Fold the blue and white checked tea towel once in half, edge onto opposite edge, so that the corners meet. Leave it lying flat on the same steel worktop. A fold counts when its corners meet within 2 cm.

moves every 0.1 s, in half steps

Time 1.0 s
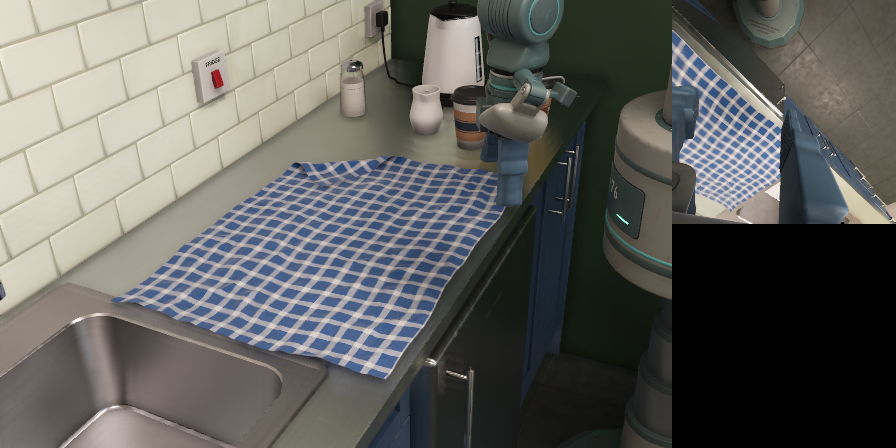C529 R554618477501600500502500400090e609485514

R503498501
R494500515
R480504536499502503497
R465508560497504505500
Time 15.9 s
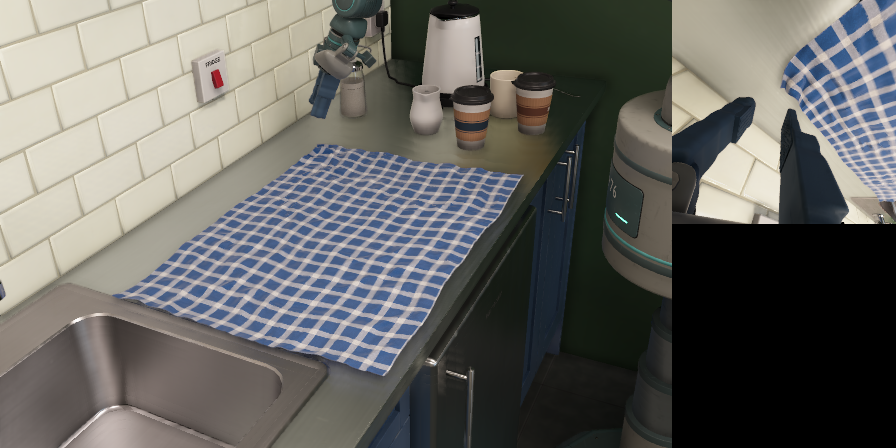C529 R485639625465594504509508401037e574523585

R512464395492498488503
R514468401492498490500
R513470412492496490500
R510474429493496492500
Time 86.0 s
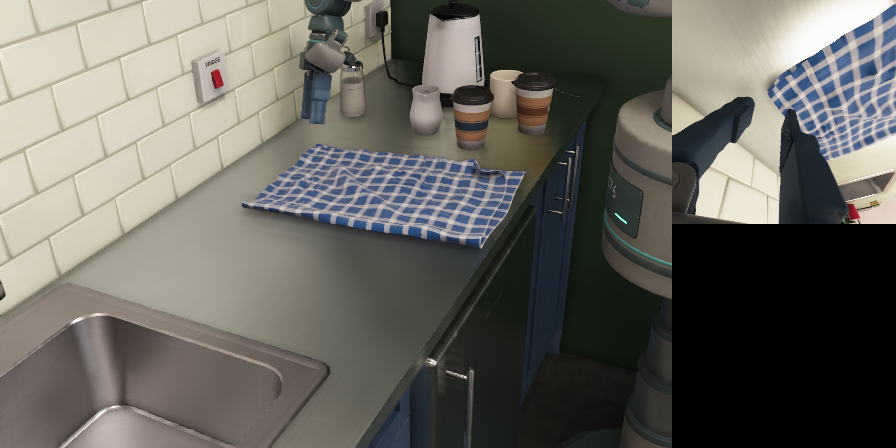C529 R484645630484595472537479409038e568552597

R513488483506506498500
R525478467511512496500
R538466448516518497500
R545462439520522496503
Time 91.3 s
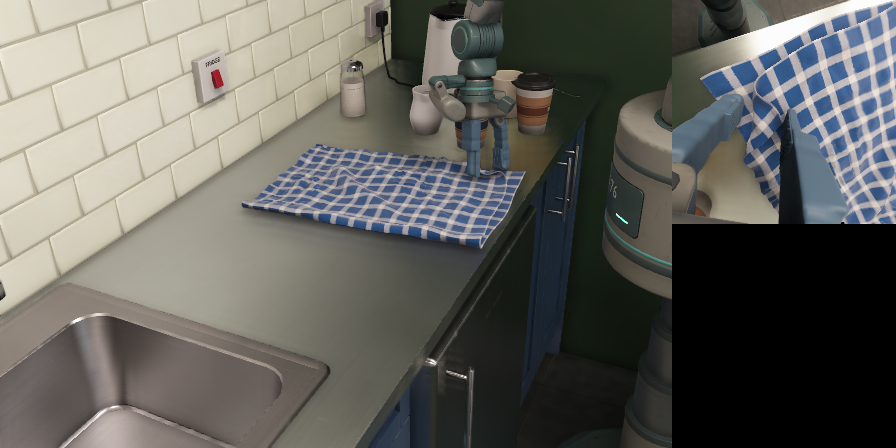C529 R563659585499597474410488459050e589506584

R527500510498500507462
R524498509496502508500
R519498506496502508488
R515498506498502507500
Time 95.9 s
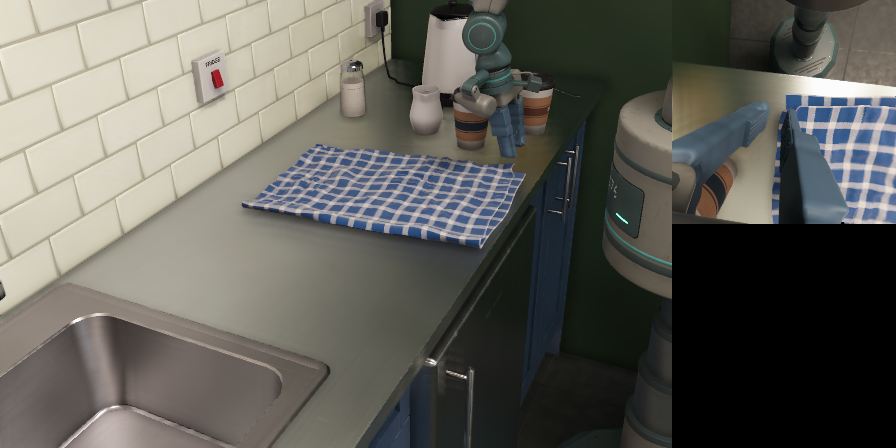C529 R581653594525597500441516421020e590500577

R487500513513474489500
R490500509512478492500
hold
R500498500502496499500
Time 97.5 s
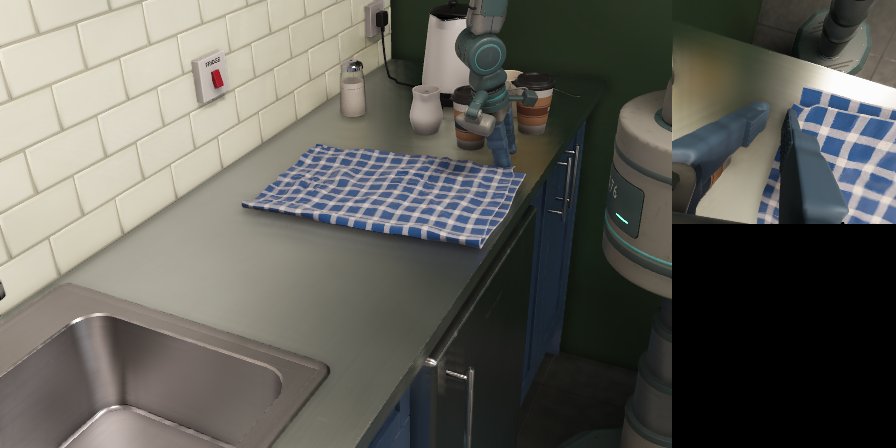C529 R579660598525596515457525413020e584506576

R501504497
R501508497
R502510499
R502508499
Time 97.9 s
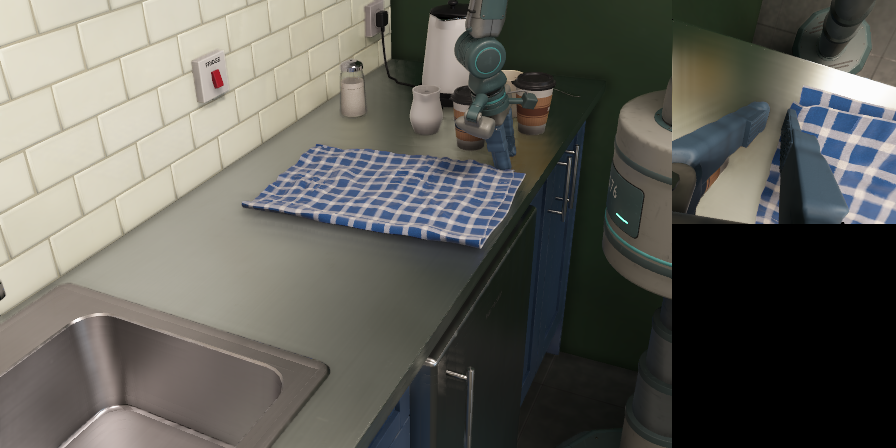C529 R579661598526596515457525413020e583507577

R501498497
hold
hold
hold
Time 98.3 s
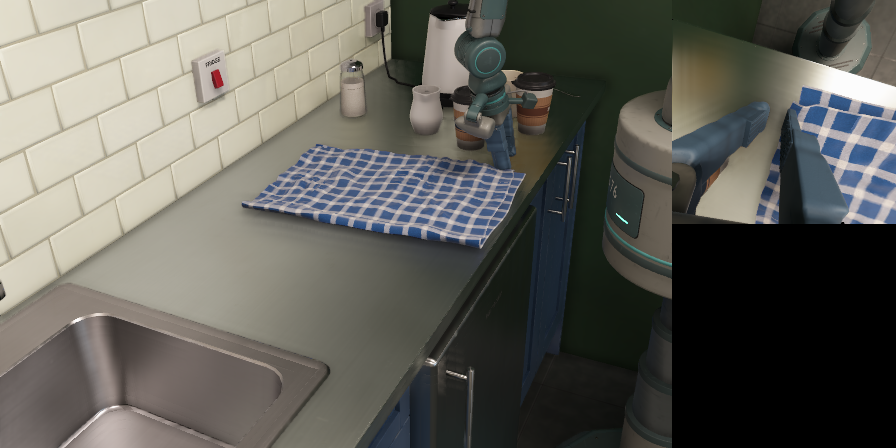C529 R579661598525596515457525413020e583507577

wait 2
R508500497
R511500494
R514500491
R516500491
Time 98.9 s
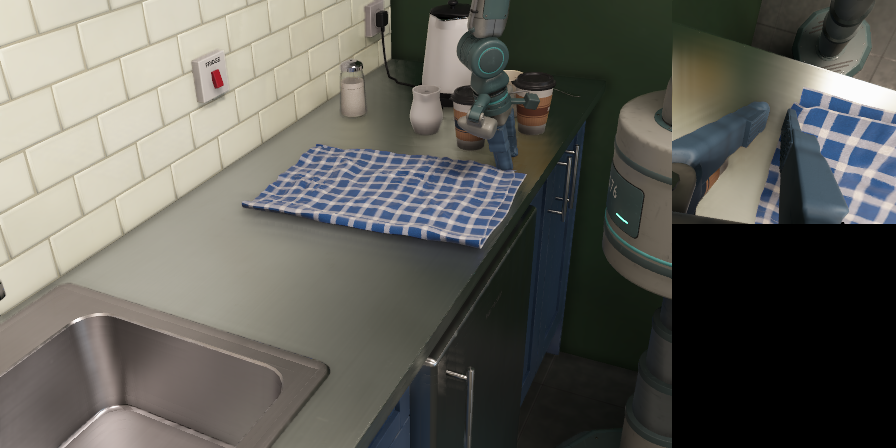C529 R580661598525596515457525413020e583507577

R516500491
R514500491
R511500494
hold
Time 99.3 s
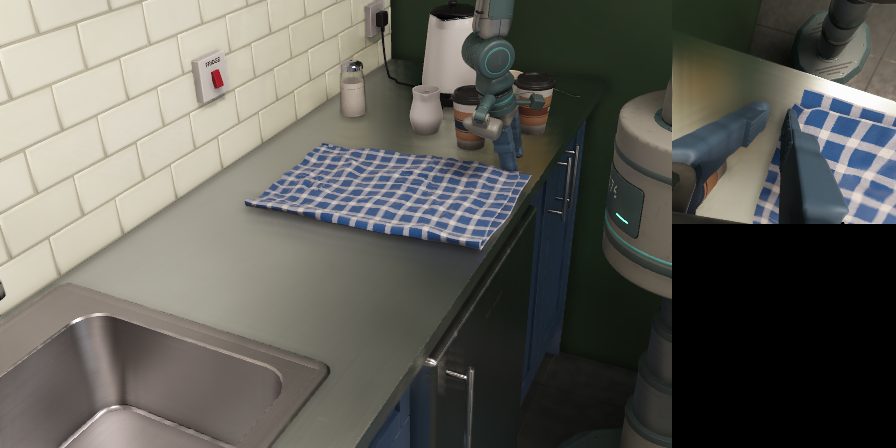C529 R582661596525596515457525413020e584506577

hold
hold
R505476496
R505456496499496498504
R507456496497486499500
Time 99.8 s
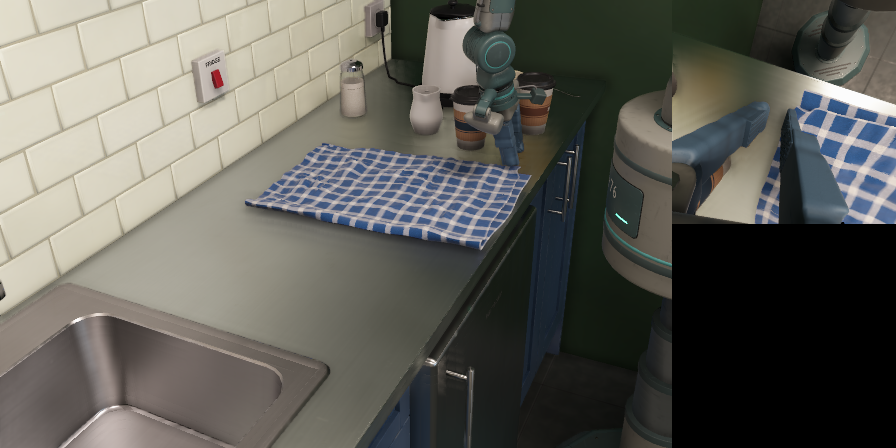C529 R583657596525596515458525413020e587503575

R508474493495476497505
R508488493491470497500
R508494493490468495500
R510498492491466497500
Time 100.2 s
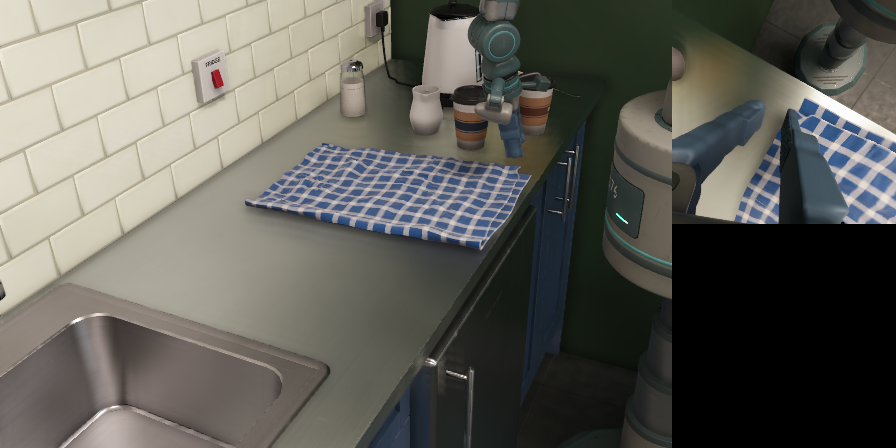C529 R584653595524596515476521405025e590499574

R510498492491466497504
R510496492491466497500
R510496492491466497500
R510498492491466497500
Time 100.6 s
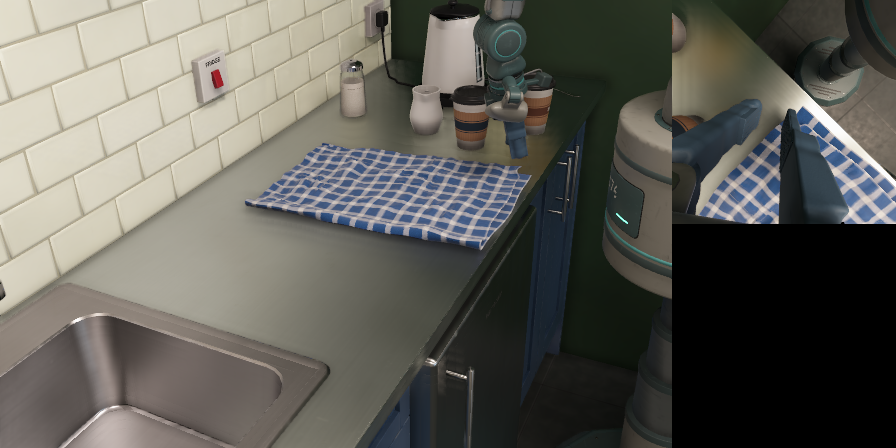C529 R586653594523596514501514401029e591499573

R510498492491466497504
R510496492491466497500
R510496491491466497500
R510496491491468497500
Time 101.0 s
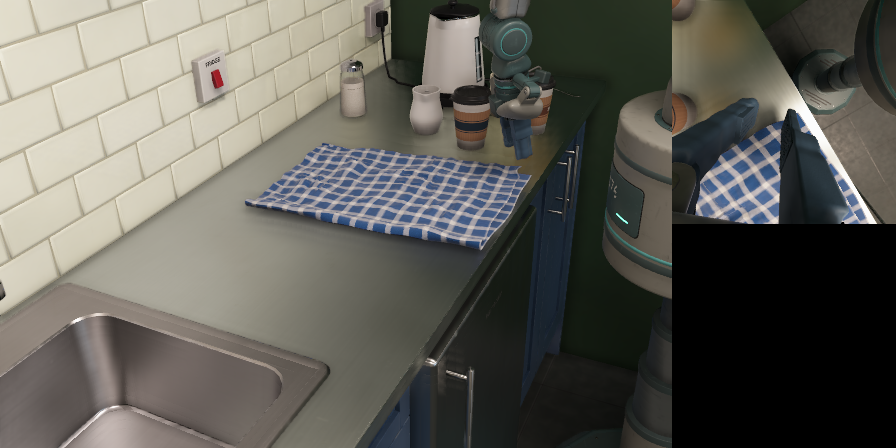C529 R587653593522597513526507404033e592498574

R510498492491468497504
R510498492489466497500
R510496492489466497500
R512496492491466497500
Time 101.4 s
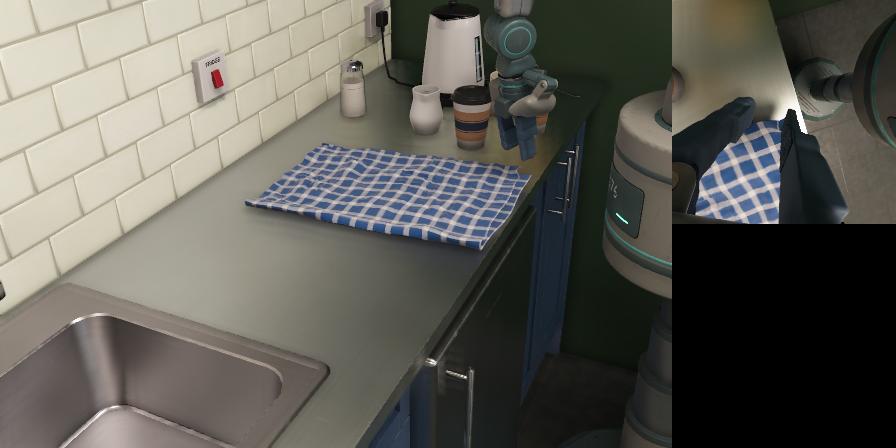C529 R589653591521597510549499413037e593497574

R512496492491466497503
R510498492491468497500
R508500493492472496500
R506510494495480497500
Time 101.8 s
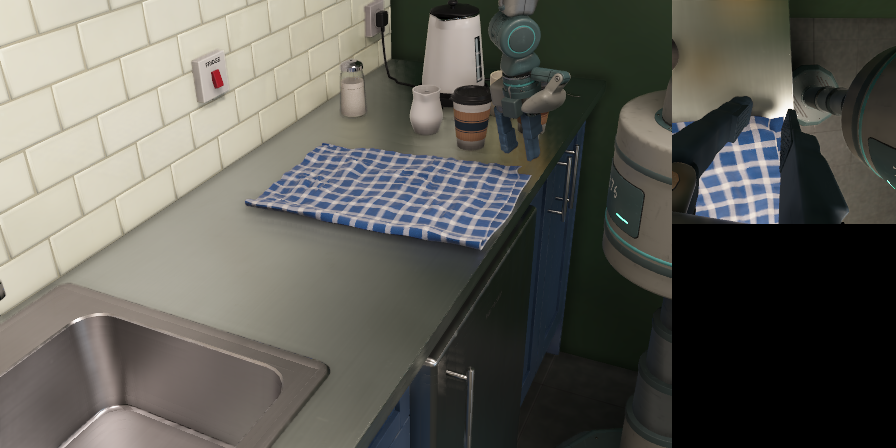C529 R591653590521597509567492426040e593497574

R504520494497488499500
R503516497498494501500
hold
R504498499500500500500
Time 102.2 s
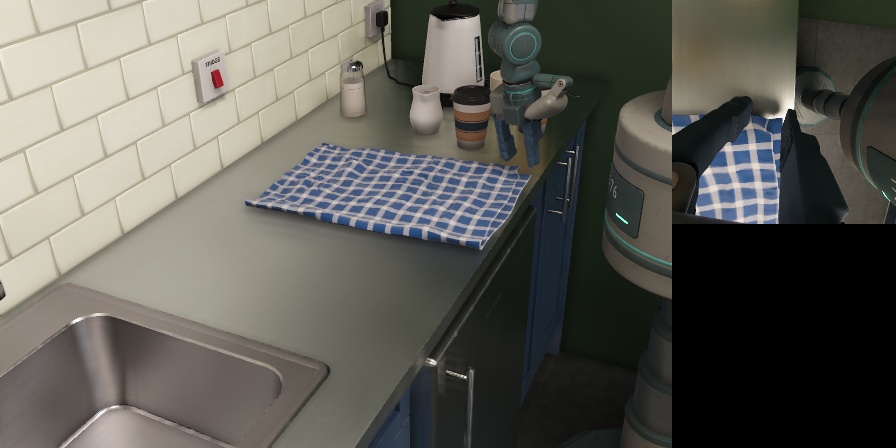C529 R591656590521597508572490431040e591499576

hold
R501500497
R499514498
R499526496
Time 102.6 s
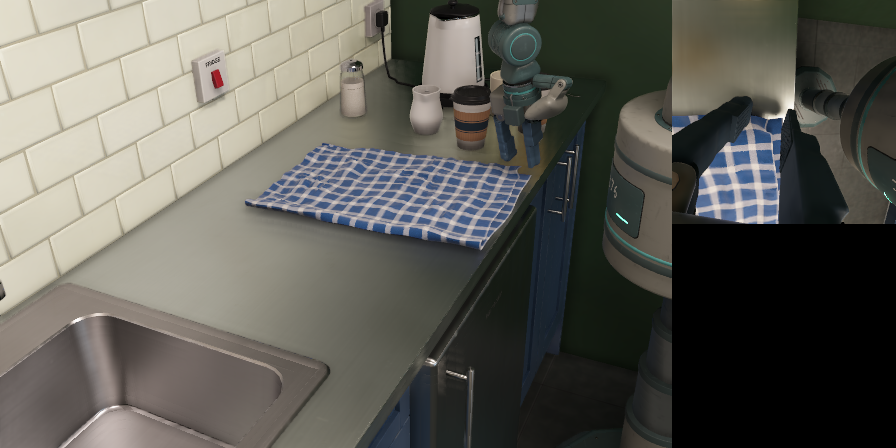C529 R591657590521597508571490431040e590500576

R499522496
hold
hold
hold
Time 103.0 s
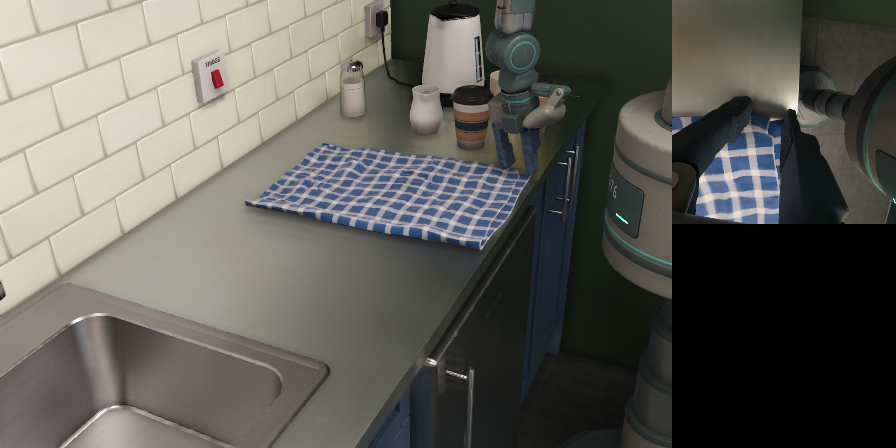C529 R590660589522597508571490431040e588503577

R502498499
R502502499
R502508499
R502510499
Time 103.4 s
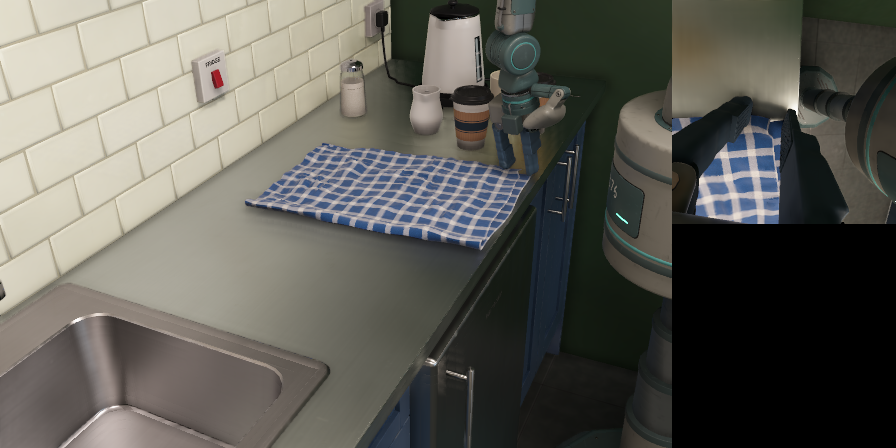C529 R590661589521597508571490431040e587504578

R501510497
R503498497
hold
R504500499
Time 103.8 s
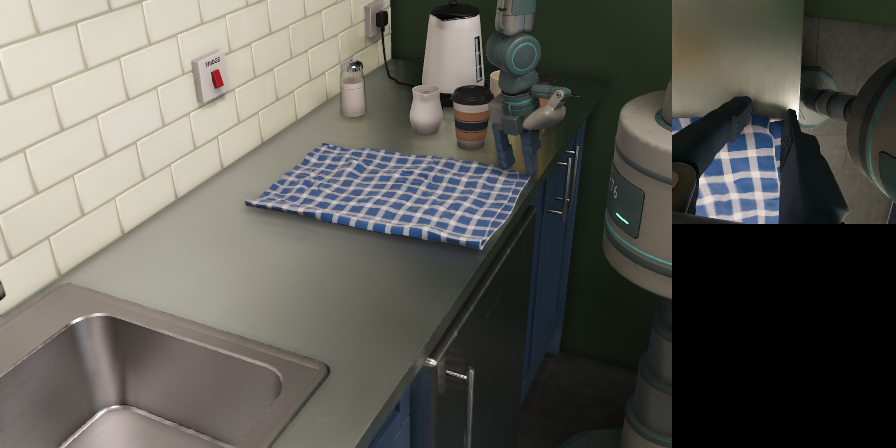C529 R590661589521597509571491431040e587504578

hold
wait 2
R503500497
R503502497499502498497
hold
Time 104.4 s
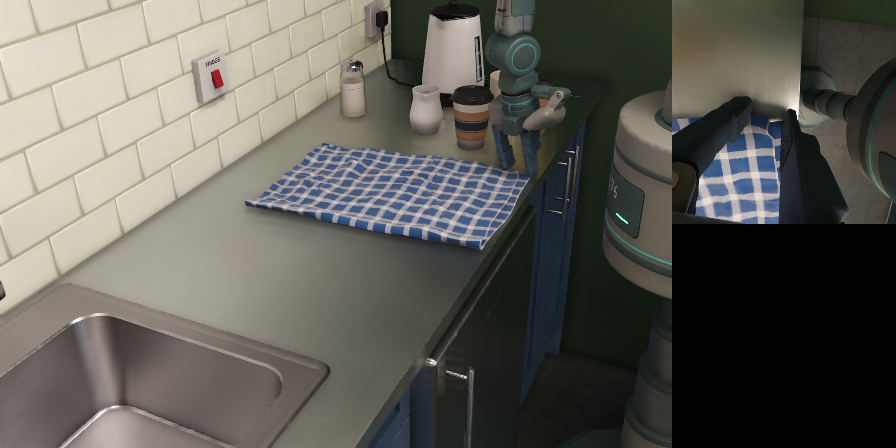C529 R590661589522597508571490430040e587504578

R503502497497500497493
R503502497497500497500
R501502497497500497496
R503502497497502497500
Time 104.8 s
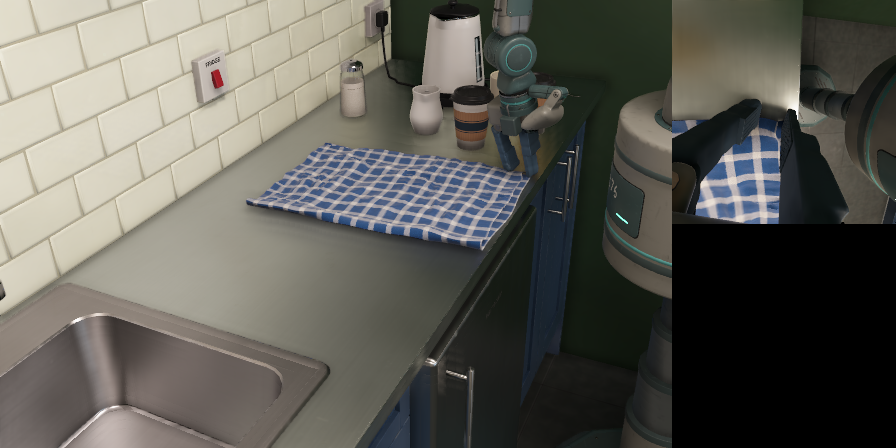C529 R590661589523597507571488430029e587504578

R503502497496502495500
hold
hold
hold
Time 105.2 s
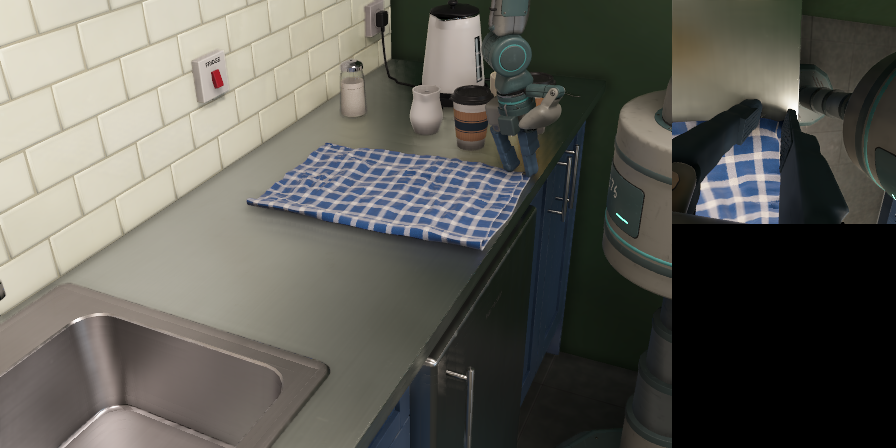C529 R590661589525597505570486430029e586505579

R504502499497500497496
R504502499494500496500
hold
hold
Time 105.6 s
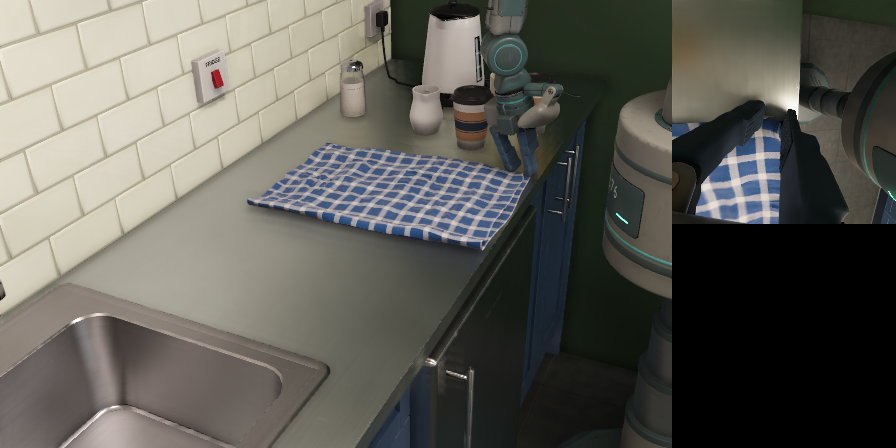C529 R590661590526596503570483430025e586505579

hold
R503502497
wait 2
R503502497499500498500
hold
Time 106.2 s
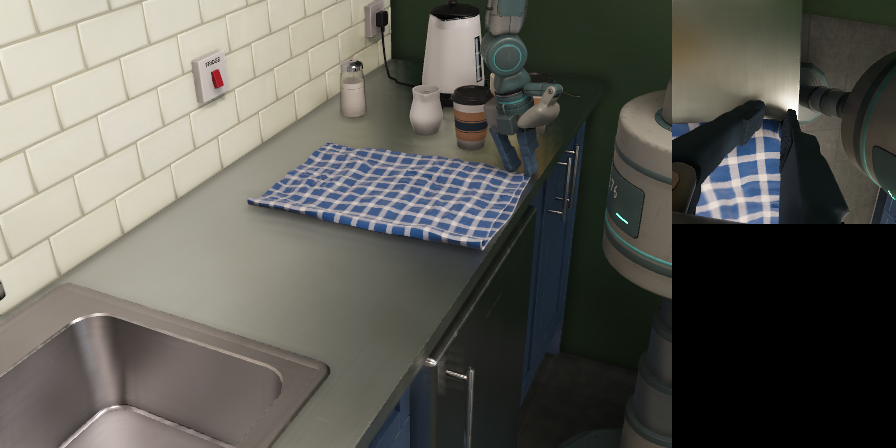C529 R590661589527596503569483430025e586505579

hold
R505478496499500498500
R509454495
R513438494497502497500
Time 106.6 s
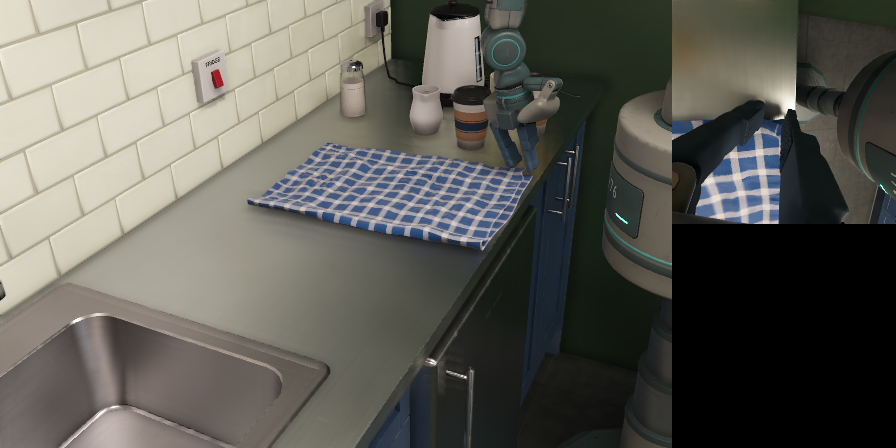C529 R591657589527596502569482430025e589502578

R515438493496502495500
R509458495
hold
hold
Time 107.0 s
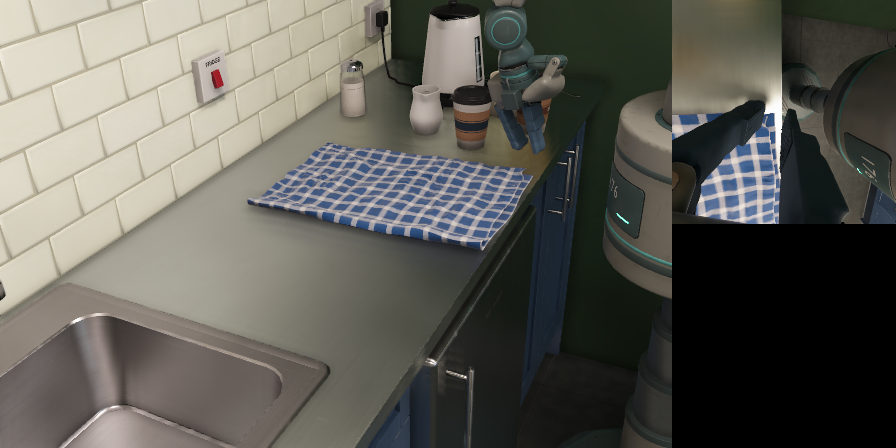C529 R592649588529596500568479430025e596495574

hold
R497502499497486503500
R493508498493474504500
R489510497493466504500
